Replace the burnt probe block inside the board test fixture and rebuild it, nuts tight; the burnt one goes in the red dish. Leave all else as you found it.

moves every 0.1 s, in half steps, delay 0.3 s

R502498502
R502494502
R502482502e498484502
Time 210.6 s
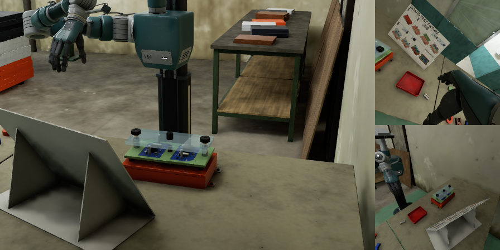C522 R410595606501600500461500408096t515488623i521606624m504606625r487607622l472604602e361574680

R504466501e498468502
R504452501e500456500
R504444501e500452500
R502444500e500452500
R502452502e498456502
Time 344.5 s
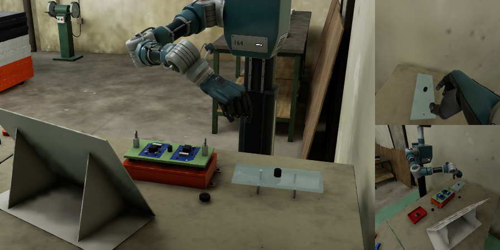C522 R538612529532594513579482441020t514522624i515572626m506543574r490541566l479539560e471581605

R566540484486478519500e567480467
R541572489492488512500e548506484
R522592495
R506602501
R502592502
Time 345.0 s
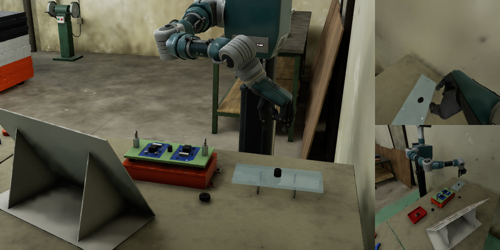C522 R562616521503600503596498473020t514522624i515572626m506543574r490541566l479539560e493573591

R501570504
R501546504
R500524502
hold
hold
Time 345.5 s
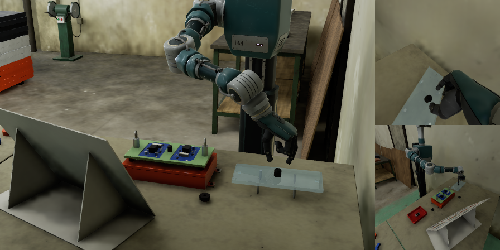C522 R565640520499600501597501476020t514522624i515572626m506543574r490541566l479539560e499583591

hold
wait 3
R499498504
hold
hold
hold
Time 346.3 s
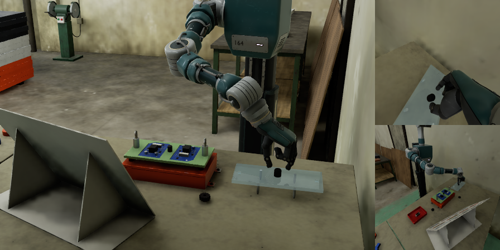C522 R565643520499600500597501476020t514522624i515572626m506543574r490541566l479539560e500585591

R500510502
R498518502500498498500
R498522502
R500518502
R502512502
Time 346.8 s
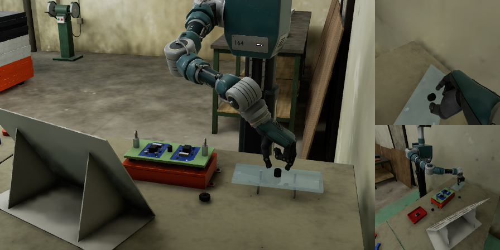C522 R565643520499600500597501476020t514522624i515572626m506543574r490541566l479539560e499585592

hold
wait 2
Rt500505500i500493499
hold
Ri500494500
Rt500504500i500496500
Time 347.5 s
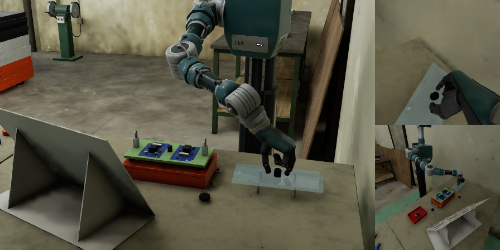C522 R565647520500600500597500476020t514522624i515572626m506543574r490541566l479539560e501588592

Ri500496500
Rt501504500i501495500
Rt500504500i500499500
Rt500504500i500501500
Rt500503499i500495499
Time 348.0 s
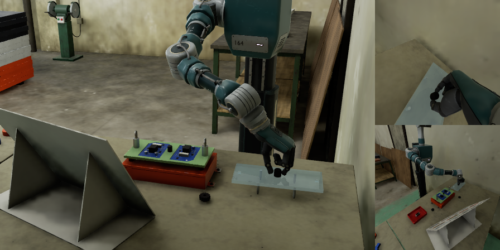C522 R565647520500600500597500476010t515529624i515564625m506543574r490541566l479539560e501588592

Rt501508497i502487496m500500498r500500498l500500498
Rt502514495i503481494m500500497r500500497l501500497
Rt502513496i503485495m500500497r500500497
R501498504t501508498i501491498m500500497r500500497l501501497
Rt501507498i501493498m500500497r500500497
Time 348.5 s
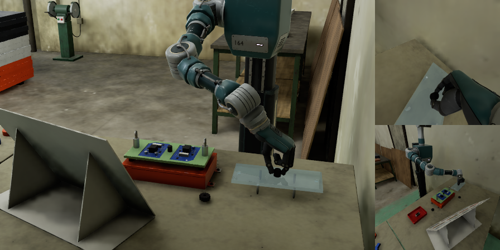C522 R565647520500600500597500476006t515531624i515561625m506543573r490541565l479539558e501588592

Rm500500497l500500498
Rm500500497r500501497l500500498
Rm500500497l500500498
Rt501511497i502489496m500500497r500501498l500501498
Rt501515496i502486495m500500497r500501498
Ri502486495m500501498l500501499
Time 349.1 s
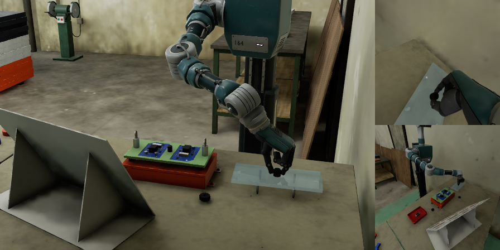C522 R565647520500600500597500476007t515531624i516561625m506544568r490541560l479540554e500588592

Ri502486495m500501498r500501498l500501499
Rl500501499
hold
hold
Rl502498502
hold
Rl501498502
Rl501498502
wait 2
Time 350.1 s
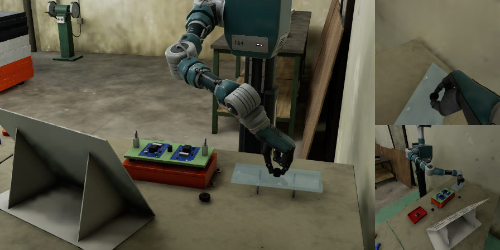C522 R565647520500600500597500476006t515531624i516561625m507545563r490542556l479540553e500588592

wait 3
R500484502e497486497
R500468502
R500444502
R500426502
R502404502
R498394502e486444491
R483392508e472434496
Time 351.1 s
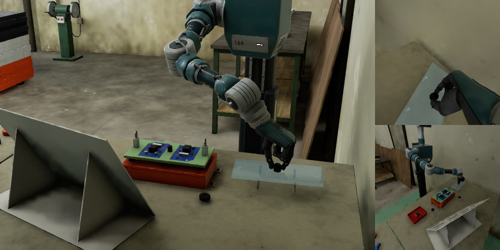C522 R565642520500600500597500477007t515531624i516560625m507545563r490542556l480538554e499584592

R463402516500502500500e456440505
R434432526e435464522
R409462534500502500500e422484535
R393486537e416498546
R393494537500502500500e422506549
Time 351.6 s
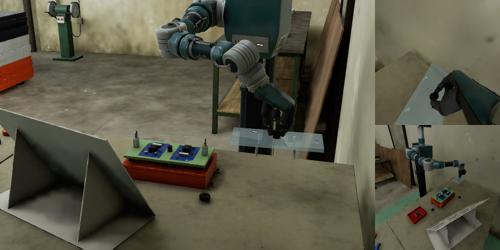C522 R563619521500600500597500477006t515531624i516561625m507545563r490542556l480538554e491570591

R396498538e429510552
R396498538502502500500e432504555
R396498538502502500500e438504556
R396498538e443506559
R397498536500502502500e449500558
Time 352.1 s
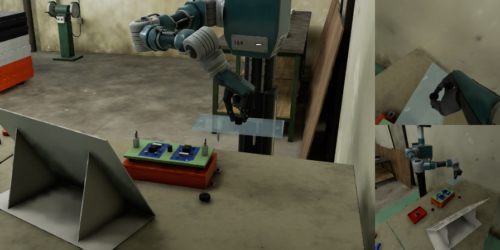C522 R538612529500600499597500475006t515531624i516561625m507545563r490542556l480538554e470569603

R397498536500502502500e453500559
R397496536e460500553
R404502537502502500500e466502550
R428522527
R457540517
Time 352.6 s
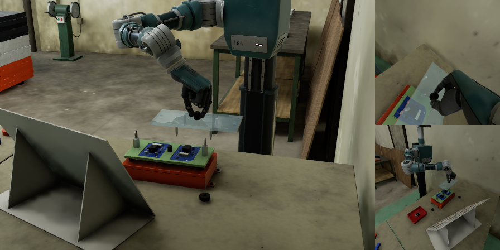C522 R508612540500600499596500472006t515531624i516561625m507545563r490542556l480538554e455570619

R483546508500500502500
R496536501
R504518501
R504504501
hold
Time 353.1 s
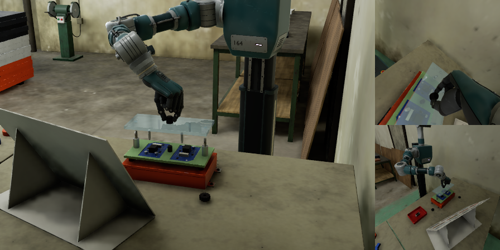C522 R491619546500600500596500471006t515531624i516560625m507545563r490542556l480538554e449573628

hold
hold
hold
hold
R504496501
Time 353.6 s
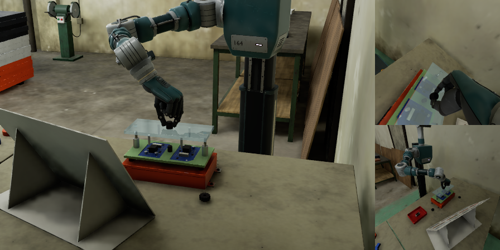C522 R491622546500600500596500472006t515531624i516560625m507545563r490542556l480538554e450575628

hold
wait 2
R504500499
R503504497
R503506497
R503506497
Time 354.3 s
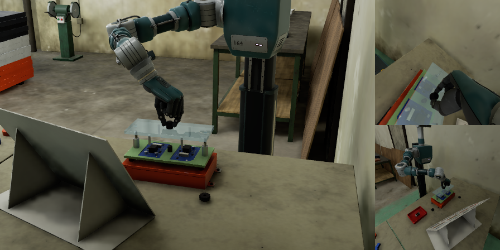C522 R491622546500600500596500472006t515531624i516560625m507545563r490542556l480538554e450574628

R502504500
R502504502
R502504502
R502506502
R502506502
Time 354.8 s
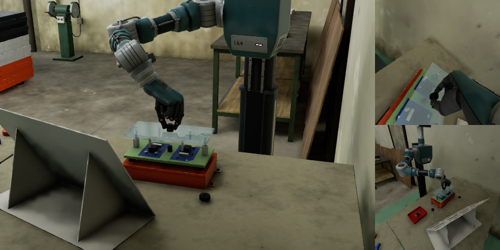C522 R491624545500600500596500472006t515531624i516560625m507545563r490542556l480538554e450575627

R502506502
R502506502
hold
hold
hold
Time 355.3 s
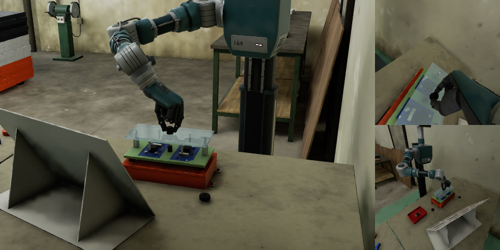C522 R491626545500600500596500472006t515531624i516560625m507545563r490542556l480538554e450576627

R504506501
R504514501
R502516502
R502512502
hold
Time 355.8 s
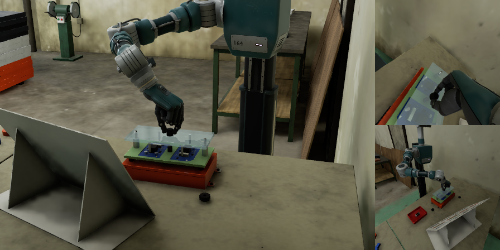C522 R491628545500600500596500472006t515531624i516560625m507545563r490542556l480538554e451577627

R504500501
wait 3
R502500502t501511497i502489496l500500501
Rt500504499i500496499l500500501
Rt500499500i500501500l501500500
Rt500499500i500501500l500500499
Rt500498500i500502500
Rt500498500i500502500
